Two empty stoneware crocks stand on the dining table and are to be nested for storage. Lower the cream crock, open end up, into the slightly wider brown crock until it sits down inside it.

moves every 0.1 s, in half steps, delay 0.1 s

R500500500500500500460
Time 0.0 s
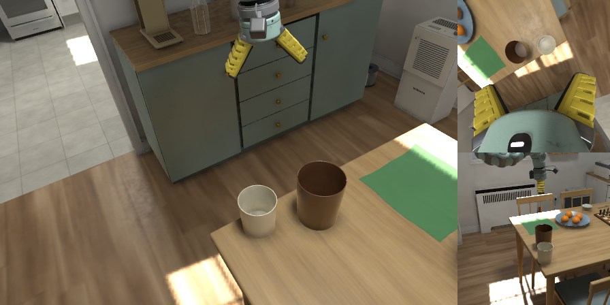C542 R509575391510599491401509490087e472526421

R494514496496504501460
R484534487493510505460
R475552480488516509500
R472562470485520510460
R470562471483520511460
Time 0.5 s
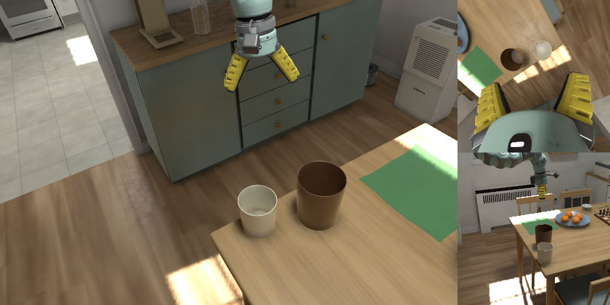C542 R505585387504599483400504500073e473530423

R476552475484516508460
R484532485489510504460
R492514495494504502460
R499502498498500501464
R502500499500500500500
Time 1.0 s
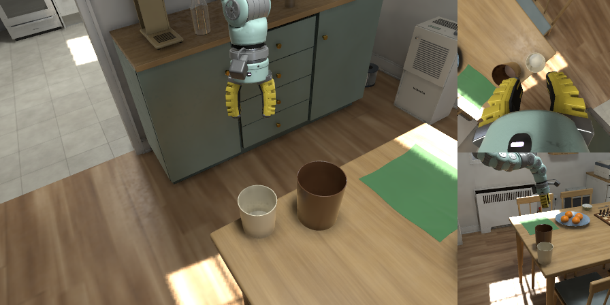C542 R501593383498597476400500507031e474533424

hold
hold
hold
R500506500
R500514500e500514500
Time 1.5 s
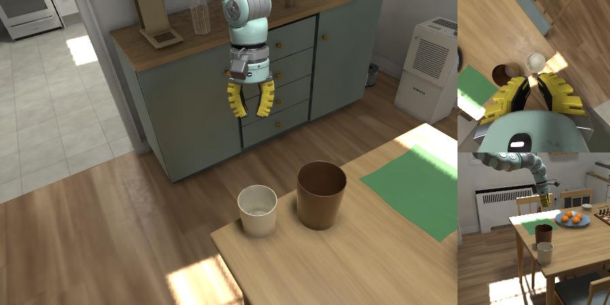C542 R501593383498597476400500507014e474533424

R500524500e497526499
R500534500e497536499
R500542500e500542500
R501550502e503546501
R500552500e503546501
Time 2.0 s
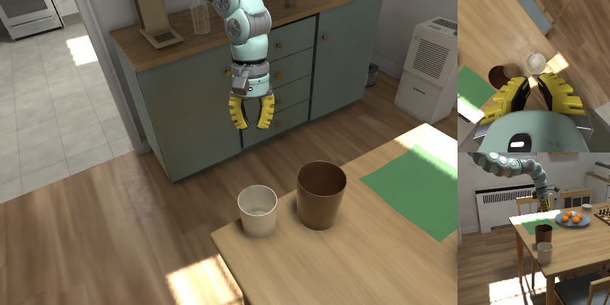C542 R501603383498597476400500507014e474543424

R500550500e503544501
R500542500e500542500
R498544501e500544500
R498542501e498542501
R498540501e500540500
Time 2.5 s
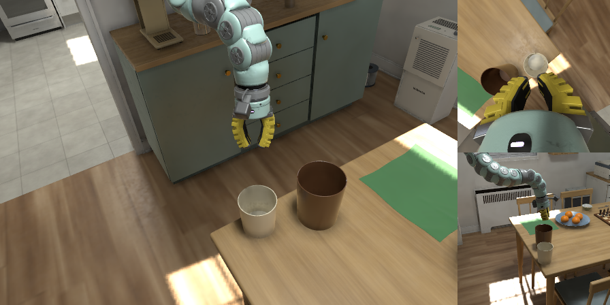C542 R501615383498597476400500507014e475554424

R500536500e500538500
R500538500e500538500
R500540500e500540500
R500540500e500540500
R500538500e499540498
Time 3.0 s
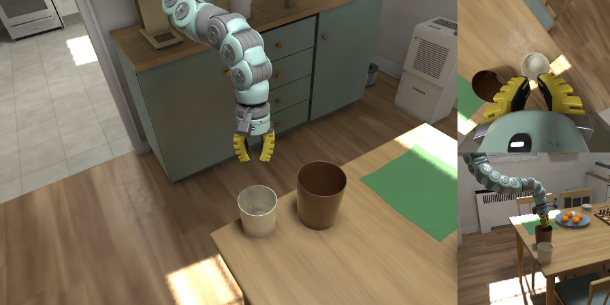C542 R501626383498597476400500507014e475564424

R500540500e499542498
R500544500e500544500
R500546500e501544502
R500544500e500542500
R500542500e500542500
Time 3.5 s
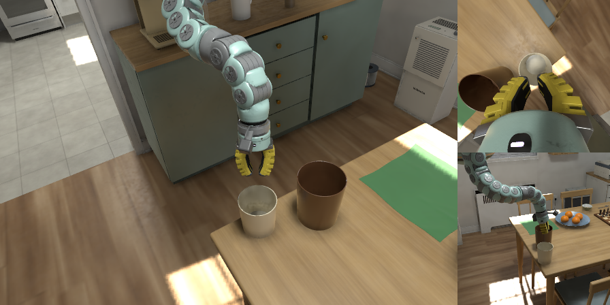C542 R501637383498597476400500507014e475576424

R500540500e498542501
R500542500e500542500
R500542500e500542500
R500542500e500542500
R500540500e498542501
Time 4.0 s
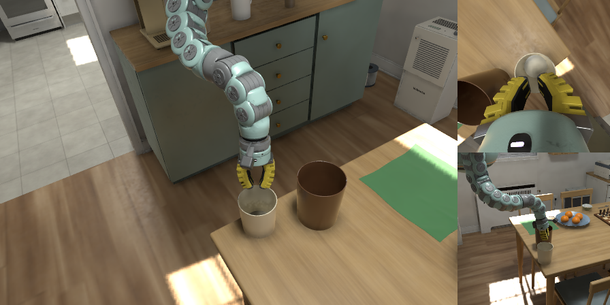C542 R501648383498597476400500507014e475587424

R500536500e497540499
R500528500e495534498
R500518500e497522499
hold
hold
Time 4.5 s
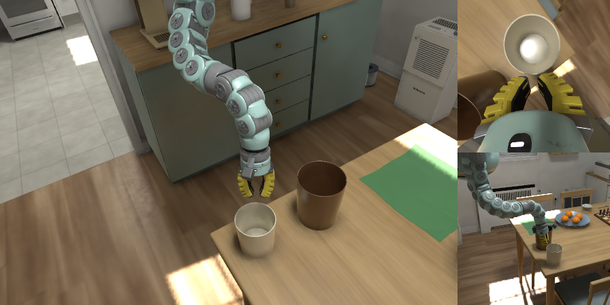C542 R501654383498597476400500508014e474594424

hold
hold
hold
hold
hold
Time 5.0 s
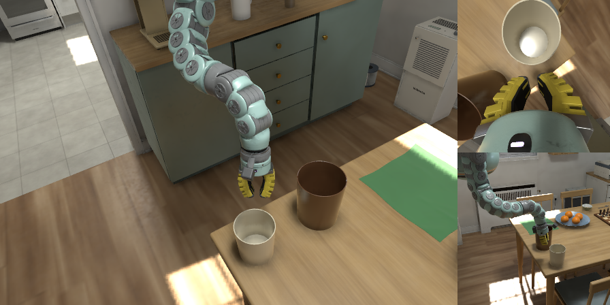C542 R501654383498597476400500507014e474594424

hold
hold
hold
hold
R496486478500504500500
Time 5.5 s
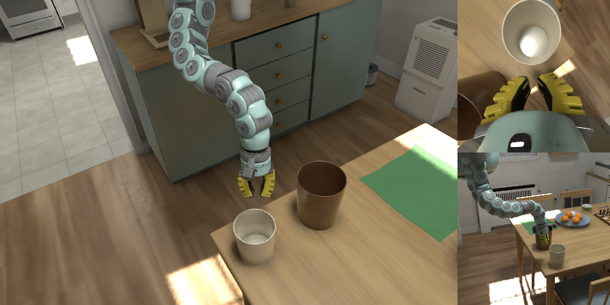C542 R501654383498597476400500507014e474594424

R493470453500506500500
R489454431499510498500
R488452428500510500500
R488456436500510500500
R492466450500508500500
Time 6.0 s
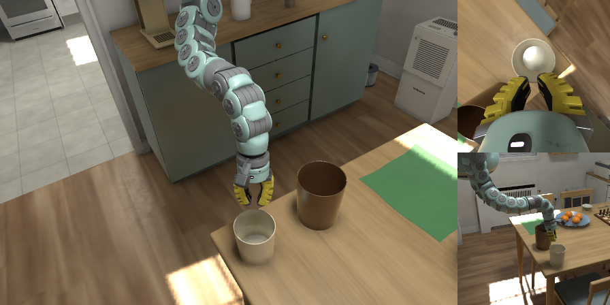C542 R499644368497597476401500515014e479586414

R495482474
hold
hold
R500500500
hold
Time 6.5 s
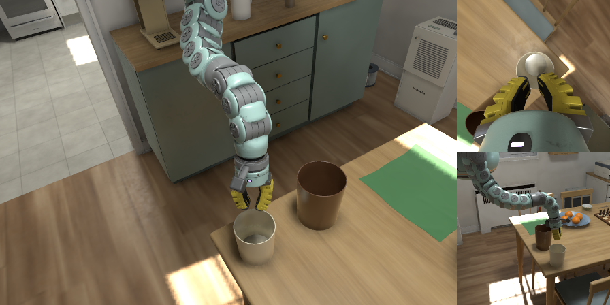C542 R498641364496597476401500517014e480584412

R500510500e500510500
R500528500e500528500
R501544502e500542500
R502548499e503546501
R502544499e500546500
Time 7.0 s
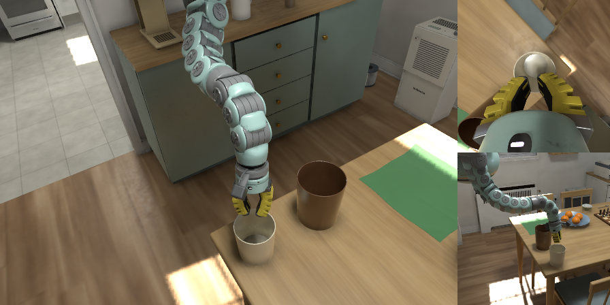C542 R498650364496597476401500517014e481592412

R501532497e499536498
R499518498
hold
hold
hold
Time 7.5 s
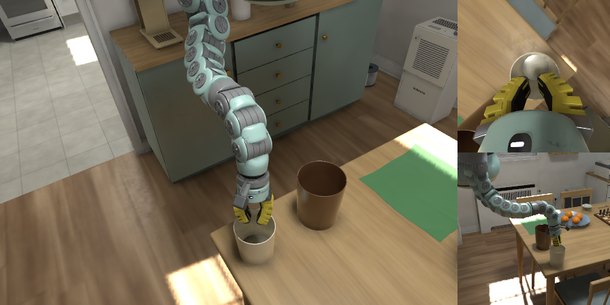C542 R498654364496597476401500517014e481596412

hold
R498514501
R498526501
R500536500
R500538500500500500540
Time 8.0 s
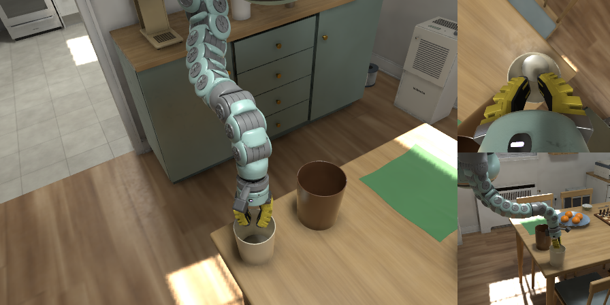C542 R498658364496597476401500517014e482598412

R501534502500500500540
R498526501498500501540
R498514501498500501540
R502504499500500500540
R502500499500500500537
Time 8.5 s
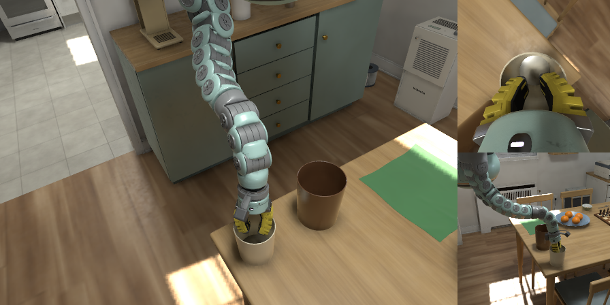C542 R498664364496597476401500517029e485600412

hold
hold
hold
hold
hold
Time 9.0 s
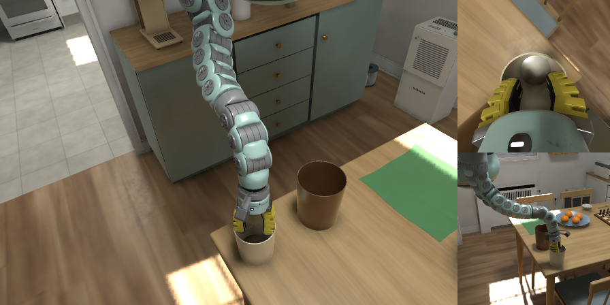C542 R498664364496597476401500517041e485600412

hold
hold
hold
hold
hold
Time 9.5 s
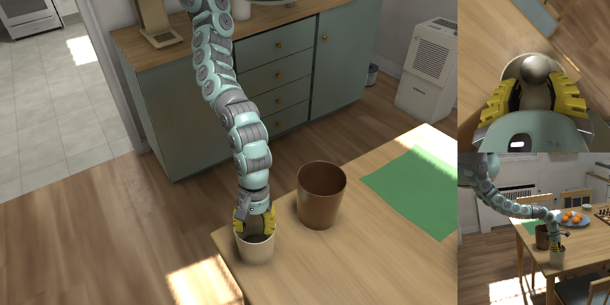C542 R498664364496597476401500517043e485600412

hold
hold
R500496500
R500480500500496500500
R499458498500494500500
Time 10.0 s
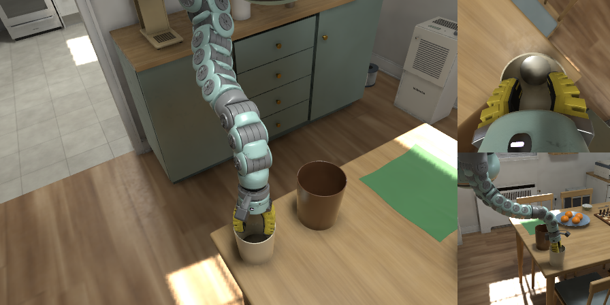C542 R498663364496597476401500516043e484600413

R499436496500490500500
R499422498500486500500
R505410502500484500500
R514402508500482500500
R527402513500482500500
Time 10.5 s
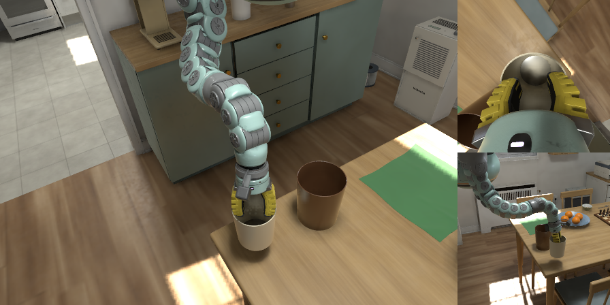C542 R500642365499597475400500504043e476593411

R538408520500482500500e498454490
R554420531500482500500e512450491
R568434538500482500500e528460496
R579454545502482499500e541476501
R587470548502482499500e549478505
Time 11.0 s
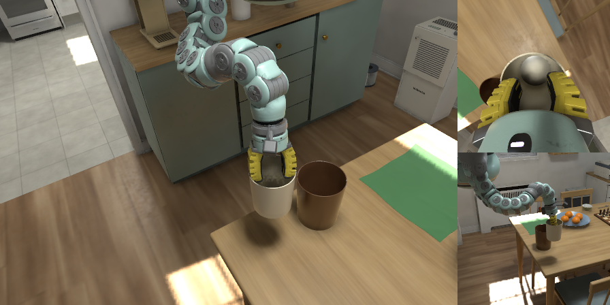C542 R514624373503597475401500488043e481583410

R588484552503482501500e557486510
R590490551500482500500e561492515
R584496547499484498500e565504518
R574498543500486500500e556502519
R560496533500488500500
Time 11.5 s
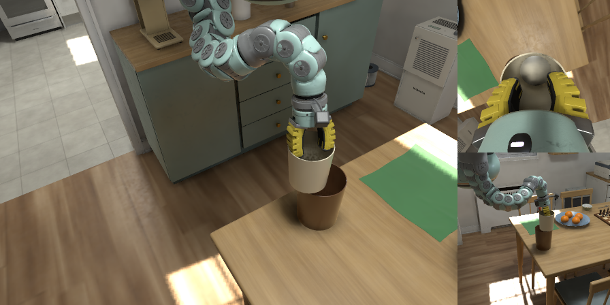C542 R536622386506597477404500473043e496581414

R545498523500490500500
R525498514
hold
hold
hold
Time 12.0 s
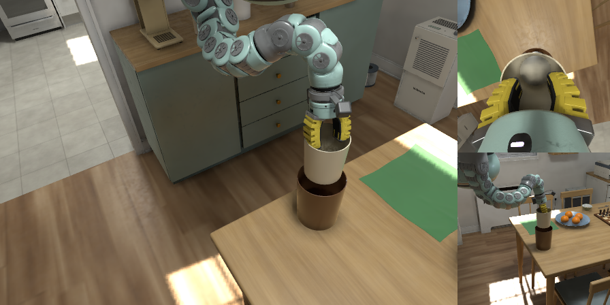C542 R542622390507597477405500469043e501582416

hold
hold
hold
hold
hold
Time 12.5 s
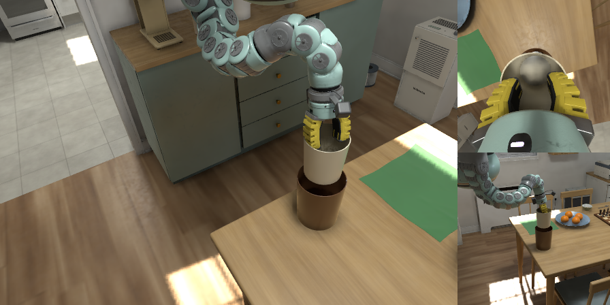C542 R542622390507597477405500469043e501582416

hold
hold
R500506496
R500518494
R500532496
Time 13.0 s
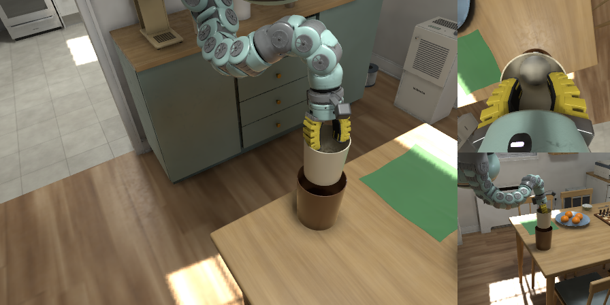C542 R542624389507597477405500469043e501582416

R499540498
R500550500
R499558498
R502566499
R498572501e505546519
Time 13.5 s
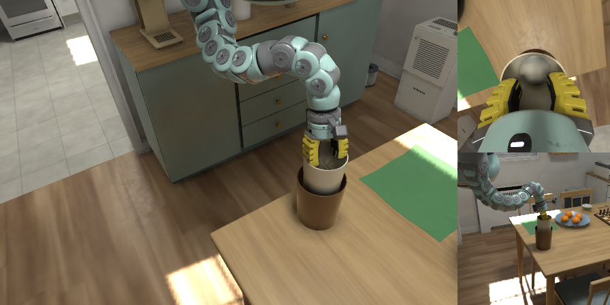C542 R542638388508597477405500469043e502590419

R499574503e509552522
R500570500e510548522
R500564500e512538519
R500556500e511530517
R500544500e509522514
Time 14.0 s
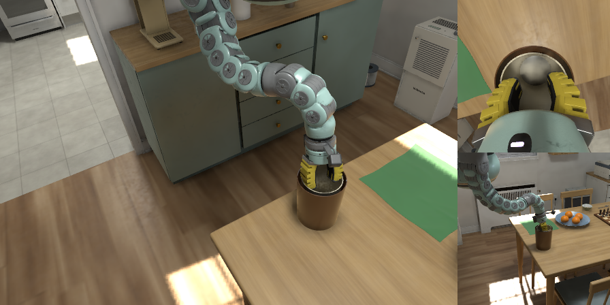C542 R542656389507597477405500469043e505601424

R500534500500500500490e508518510
R500520500500500500490e507512506
R500512500500500500490e504508505
R499504498500500500490
R500502500500500500490
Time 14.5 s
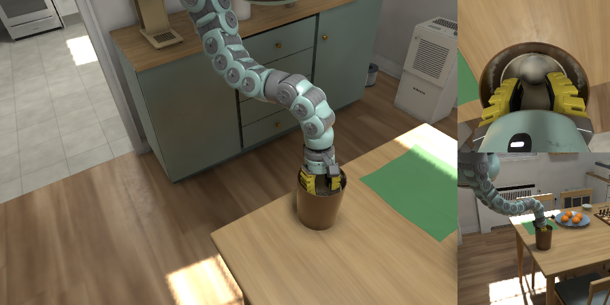C542 R542662389507597477405500469036e506604426

R500500500500500500487
hold
hold
hold
hold
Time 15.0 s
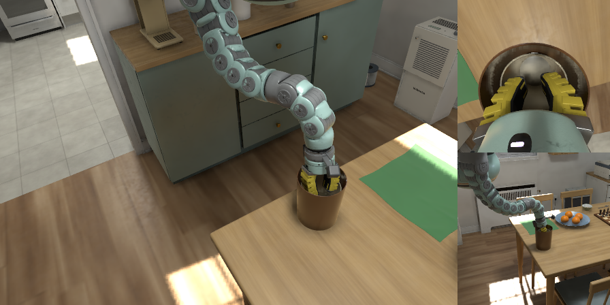C542 R542662389507597477405500469024e506604426

R500484500
R500464500
R498444501497500499500
R497432503497500497540
R493426509496500495540
